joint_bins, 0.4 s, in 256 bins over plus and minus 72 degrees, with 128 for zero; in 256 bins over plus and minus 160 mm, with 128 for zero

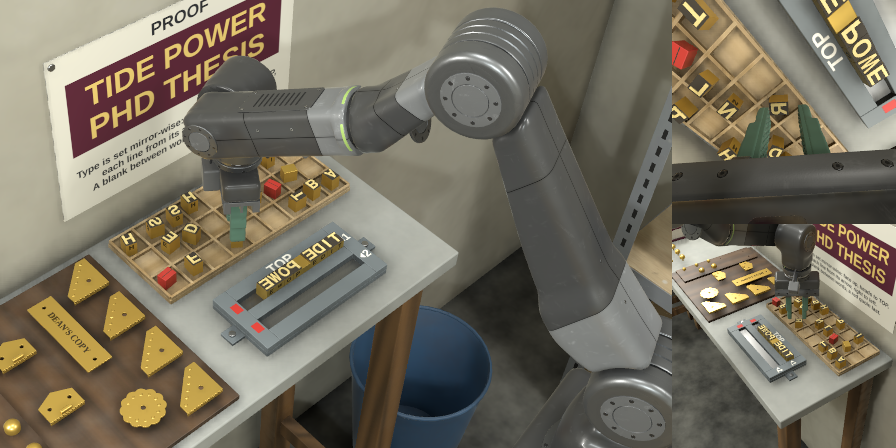R joints -12 43 72 0 65 -34, 626 55 53, 0 0 -100, -72 69 0, 28. Torso joints 407. Camera -40 883 1149, 37 -60 -71, -80 -59 8

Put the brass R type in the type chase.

128 129 126 128 129 130 65 128
